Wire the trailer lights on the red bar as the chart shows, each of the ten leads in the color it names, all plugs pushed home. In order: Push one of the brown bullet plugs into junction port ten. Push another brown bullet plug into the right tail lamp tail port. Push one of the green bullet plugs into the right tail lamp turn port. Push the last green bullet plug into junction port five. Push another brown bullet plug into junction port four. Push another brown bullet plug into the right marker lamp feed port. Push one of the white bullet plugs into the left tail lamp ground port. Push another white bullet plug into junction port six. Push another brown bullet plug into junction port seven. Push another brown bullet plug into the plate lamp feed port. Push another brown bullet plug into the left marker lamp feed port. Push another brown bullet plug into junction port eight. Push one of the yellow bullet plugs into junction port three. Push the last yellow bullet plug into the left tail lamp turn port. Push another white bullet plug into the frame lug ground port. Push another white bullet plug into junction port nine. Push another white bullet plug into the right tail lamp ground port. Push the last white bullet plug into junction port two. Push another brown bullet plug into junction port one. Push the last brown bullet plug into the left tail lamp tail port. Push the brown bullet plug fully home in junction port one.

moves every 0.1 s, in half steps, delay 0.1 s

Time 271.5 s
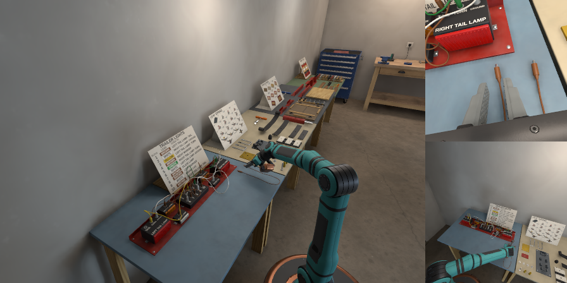C530 R552746592440572534549500587023

R462554524
R469550519
R474542514
R483534508
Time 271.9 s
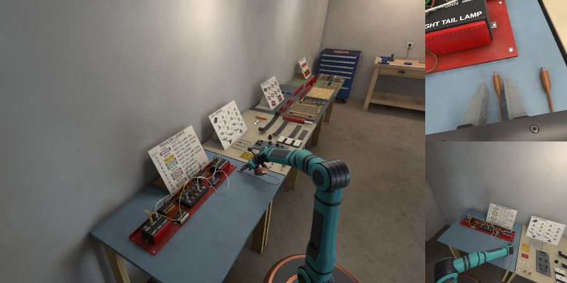C530 R545756596440572534549500587023

R490524504
R496512501
hold
hold
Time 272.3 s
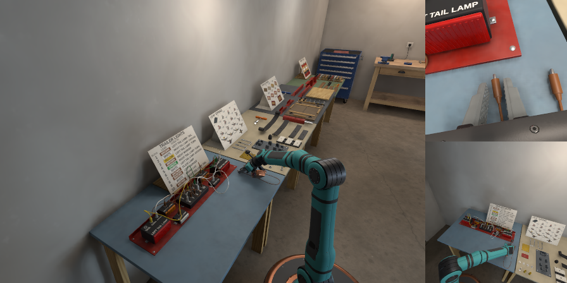C530 R542761597440572534549500587023

R501498499500500500477
hold
hold
hold
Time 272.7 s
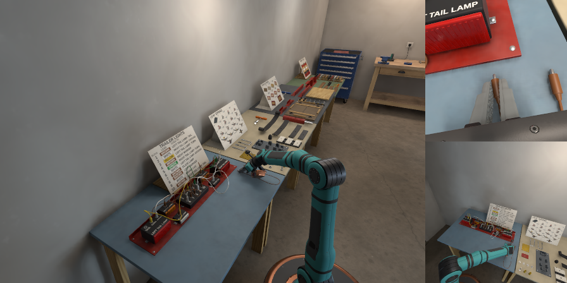C530 R542761597440572534549500587011

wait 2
R503476497
R507452496503498500500
R510418490507496496500
R510398482514494492500
R506378469521492487500
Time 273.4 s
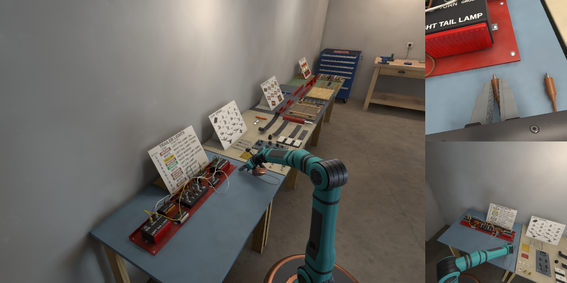C530 R543755597440572534548499588011

R500368452530490484500
R492370432535488480500
R485376417535486478500
R477386404537484473500
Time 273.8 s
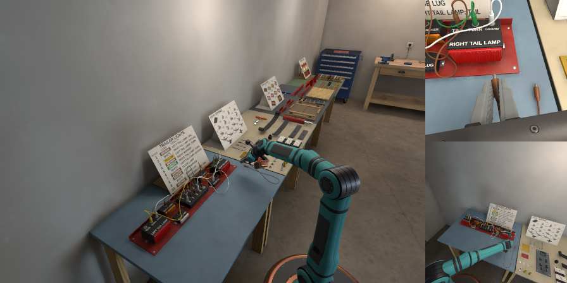C530 R543733590444571542542480589011

R473394397539484472500
R470402393539484469500
R469406391541482467500
R469410390539482463500
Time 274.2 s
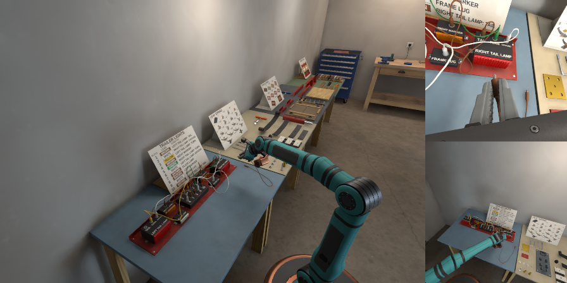C530 R538714572452569554528454584011

R468410387541482461500
R468410387538484459500
R468408390537484458500
R471406398537486455500
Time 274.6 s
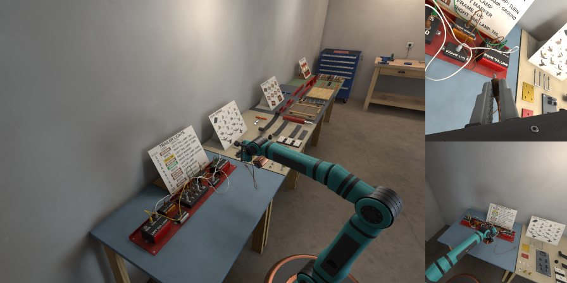C530 R532698552462565566505430571011

R474400410535486454500
R484384439534488454500
R494368472530488454500
R499356496528490453500
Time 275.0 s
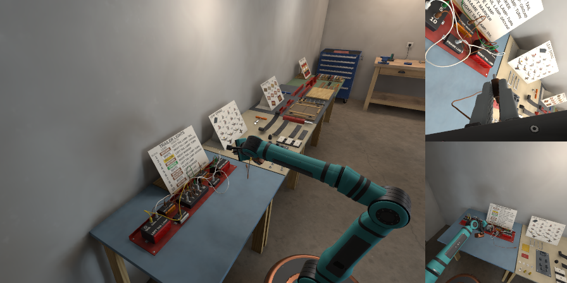C530 R527681536473558577478419554011

R501352503526492454500
R503350503525492455500
R503350503523494457500
R503356503519494460500
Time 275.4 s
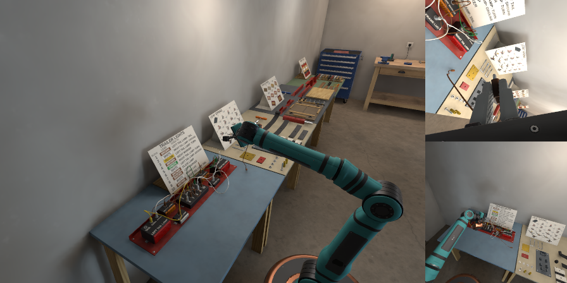C530 R527655535484551584452421539011

R503364503518496463500
R503380503513498470500
R502396500512498476500
R502418502508500483500
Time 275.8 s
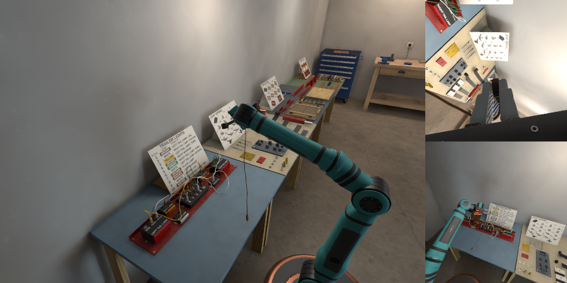C530 R527630535492545589434431529011

R502438502505500487500
R502464502
R502482500
hold
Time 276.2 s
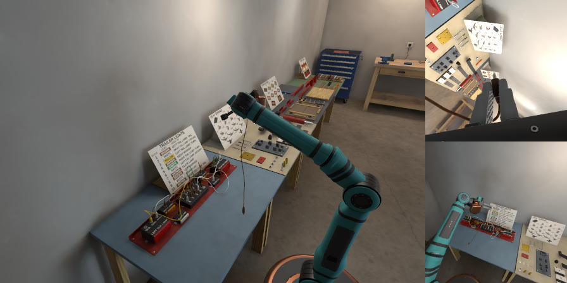C530 R527618535496543590428436527011

hold
hold
hold
hold
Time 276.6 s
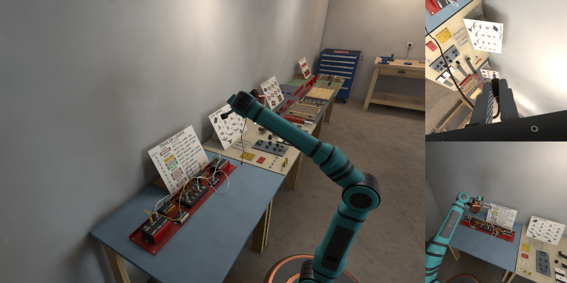C530 R527618535496543590428436527011

R504500501
hold
hold
hold
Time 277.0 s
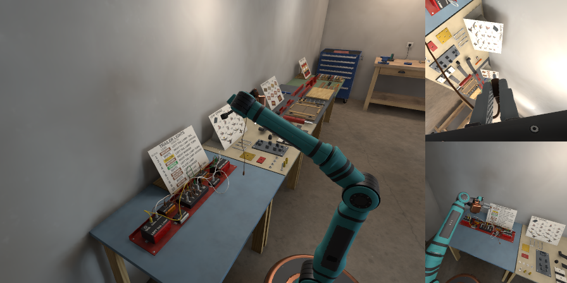C530 R527618535496543590428436527011

hold
hold
R502498498
hold
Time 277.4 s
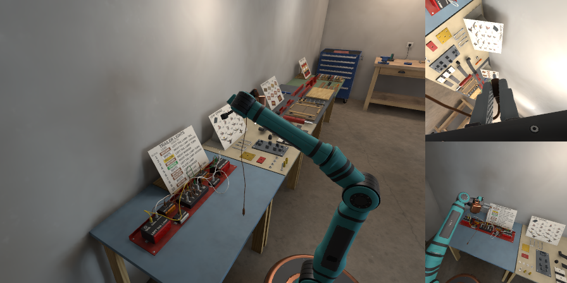C530 R527618535496543590428436527011

hold
hold
hold
hold
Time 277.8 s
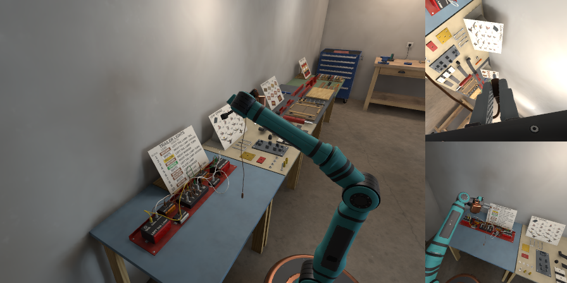C530 R527618535496543590428436527011

hold
hold
hold
hold
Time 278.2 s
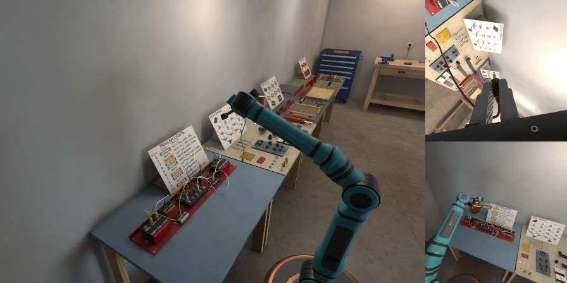C530 R527618535496543590428436527011

hold
hold
hold
hold
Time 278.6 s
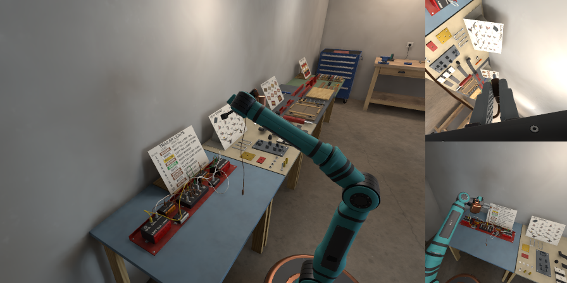C530 R527618535496543590428436527011

hold
hold
hold
hold
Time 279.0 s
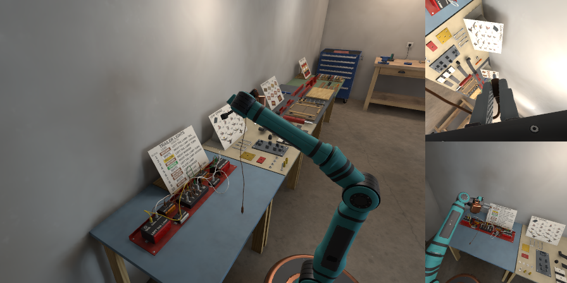C530 R527618535496543590428436527011

hold
hold
hold
hold
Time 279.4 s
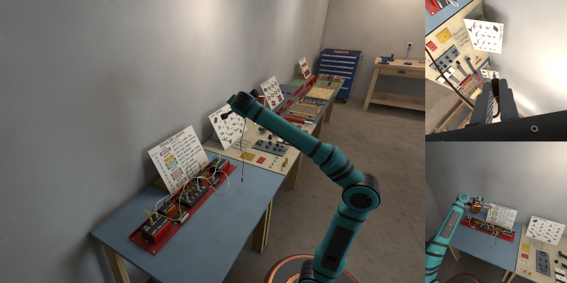C530 R527618535496543590428436527011

hold
hold
hold
hold
